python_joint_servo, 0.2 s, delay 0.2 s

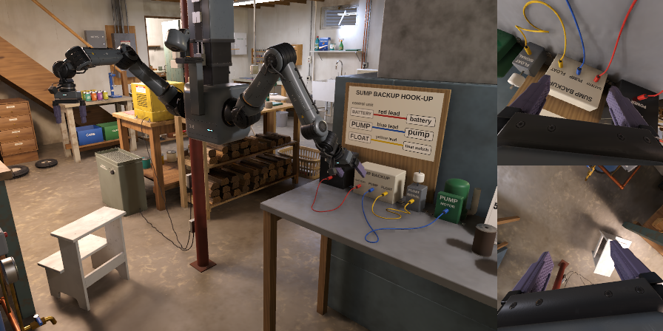R joints 142 17 -144 70 -75 56 -96, 581 -264 358, 5 4 -100, 69 -72 0, 94. L joints -14 142 -86 121 -30 7 -92, -123 683 149, -64 23 -73, -7 -97 -24, 94. Torso joints 612. Base. Camera 1191 1329 653, -70 -65 -31, -68 73 -1
right.servo_j([2.473, 0.301, -2.513, 1.219, -1.304, 0.985, -1.675])
right.gripper.move(0.094)
left.servo_j([-0.238, 2.483, -1.499, 2.113, -0.526, 0.116, -1.599])
left.gripper.move(0.094)
torso.move(0.612)
base.move(0.000, 0.000, 0.000)

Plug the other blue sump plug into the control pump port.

left.servo_j([-0.242, 2.498, -1.480, 2.119, -0.537, 0.134, -1.592])
